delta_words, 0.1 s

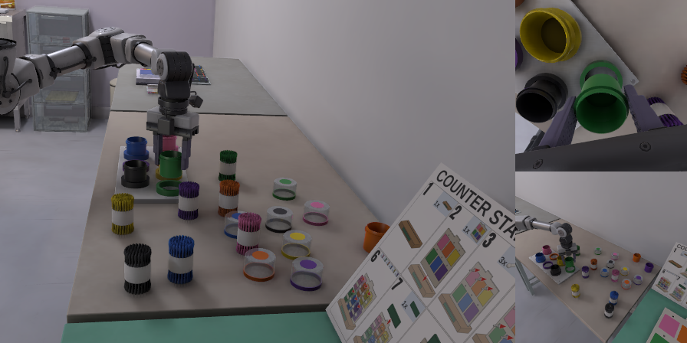R -165 457 1211, 0 100 -1, 95 0 -31, 57. Base. Camera 544, 3 36 93, 100 -8 0

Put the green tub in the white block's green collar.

R down 10 close 2 B500500500
